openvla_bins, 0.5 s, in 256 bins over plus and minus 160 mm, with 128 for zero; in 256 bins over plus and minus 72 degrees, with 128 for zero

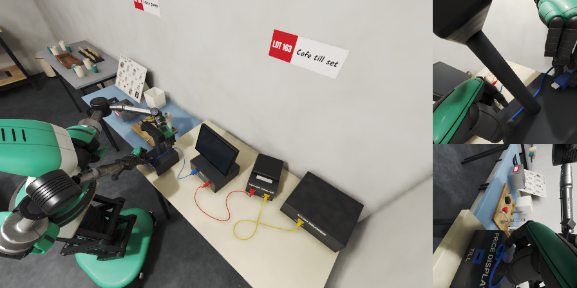R -387 89 1079, 48 27 83, -57 -63 53, 5, tips 14 34 123, 17 63 124, 6 44 67, -9 40 59, -21 40 54. L -284 30 1126, 13 87 47, -50 -35 79, 14, tips 14 -27 123, 15 -68 126, 6 -44 74, -10 -40 66, -22 -39 59. Base. Camera 963, 2 -68 -74

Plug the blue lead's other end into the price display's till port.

124 129 119 129 125 126 0 128 128 128 128 128 128 128 129 125 127 129 126 128 129 127 128 128 128 128 128 128 92 128 128 128 128 128 128 128 128 128 128 128 128 128 128 128 128 128 128
